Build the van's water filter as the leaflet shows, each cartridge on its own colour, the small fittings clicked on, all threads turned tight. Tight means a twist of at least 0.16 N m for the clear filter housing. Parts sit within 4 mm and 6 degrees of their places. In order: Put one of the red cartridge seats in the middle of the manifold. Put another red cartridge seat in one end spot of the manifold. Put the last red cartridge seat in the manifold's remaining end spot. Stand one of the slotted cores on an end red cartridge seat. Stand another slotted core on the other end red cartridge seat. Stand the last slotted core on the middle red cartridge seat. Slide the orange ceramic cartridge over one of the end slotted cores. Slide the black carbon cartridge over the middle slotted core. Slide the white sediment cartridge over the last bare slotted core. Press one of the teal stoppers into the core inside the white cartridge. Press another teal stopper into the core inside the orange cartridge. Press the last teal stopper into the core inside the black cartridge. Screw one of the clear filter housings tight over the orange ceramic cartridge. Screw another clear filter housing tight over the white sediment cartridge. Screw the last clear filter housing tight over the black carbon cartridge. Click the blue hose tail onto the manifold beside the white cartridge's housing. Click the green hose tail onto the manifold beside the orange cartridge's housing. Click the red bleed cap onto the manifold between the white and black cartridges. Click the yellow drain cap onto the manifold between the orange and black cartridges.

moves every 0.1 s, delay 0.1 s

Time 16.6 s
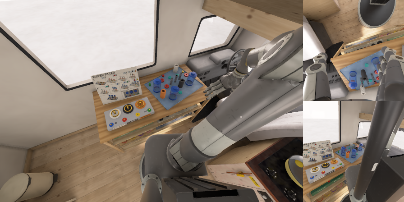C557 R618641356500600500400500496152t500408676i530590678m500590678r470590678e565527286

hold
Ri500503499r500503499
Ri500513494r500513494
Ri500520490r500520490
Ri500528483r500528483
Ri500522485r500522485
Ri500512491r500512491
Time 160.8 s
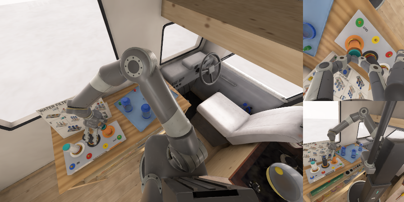C557 R407677312500600502472502404000t500483673i530622659m500500673r470622659e488553319

R499518495t500531484i500492506r500492506
Ri500492506r500492506
Ri500492505r500492505
Rt500496503i500512491m500505504r500512491
R500516495t500503500i500512491m500495499r500512491
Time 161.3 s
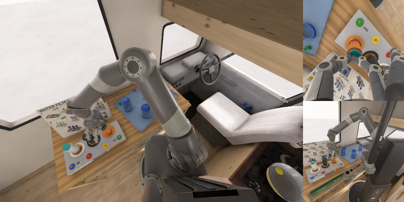C557 R407677312501600502472502404000t500484672i530609669m500500672r470609669e487553319

R500508496t500498501i500511491m500504502
R500500497t500489502i500504496m500521505r500504496
R500499498t500483503i500505496m500532506r500503497
R501499499t500482503i500505496m500533505
R501498500t500489502i500505496m500530504
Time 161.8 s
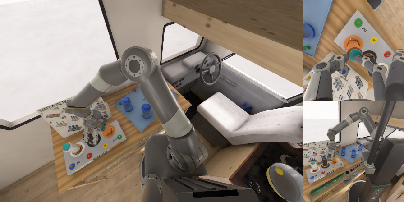C557 R408675311501600501472501404023t500471675i530622660m500517675r470623658e489552318

R500496500499500500500t500495500m500522501
R500496500m500510501
Rm500498500
Rm500492500
hold
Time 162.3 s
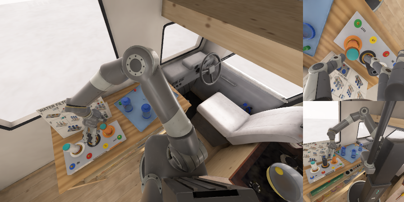C557 R408674311501600500472500404053t500464676i530624657m500540678r470624657e490552319

hold
hold
hold
R505491503500502500500t500491500m500508500
R514483508500504499500
R530482518499510499500
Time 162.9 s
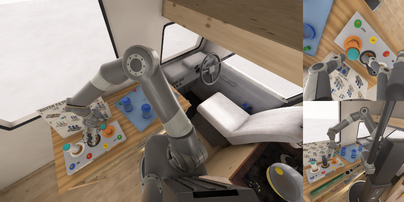C557 R409673311501600499471500404050t500463676i530625657m500536678r470624657e492551318

R544486527499516498500
R552491533499521497500
R555495535498525497500
R555498535497527497500
R555500535497528497500
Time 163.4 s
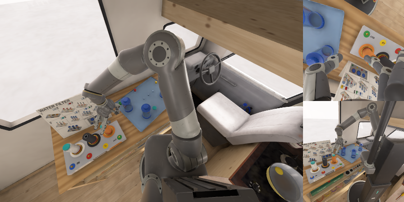C557 R429666324503600498446500416064t500455676i530625657m500542678r470624657e510540316

R556501535497530496500
R556501535497531497500
R556502536497531498500
R556504535496530498500e528500504
R555507535496528498500
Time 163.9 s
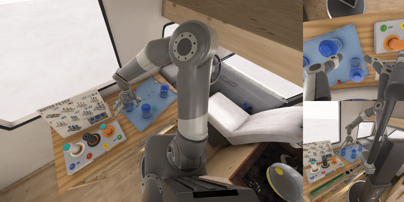C557 R463666346503599488406499465064t500455676i530625657m500542678r470624657e527535315

R555511535496527499500
R553518533497525499500
R550526531498522499500
R544537527498518500500
R537546523499513500500
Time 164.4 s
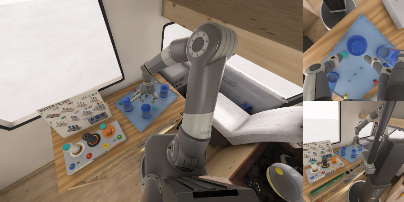C557 R493675364497598481401500515064t500455676i530625657m500542678r470624657e541539321

R526552516500508500500
R514553509500504500500
R505543503
R500529501
R499514500
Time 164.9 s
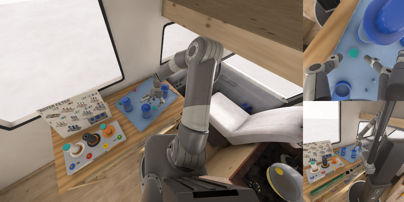C557 R506699372493597479405500530064t500455676i530625657m500542678r470624657e546556337

hold
hold
hold
hold
hold
hold
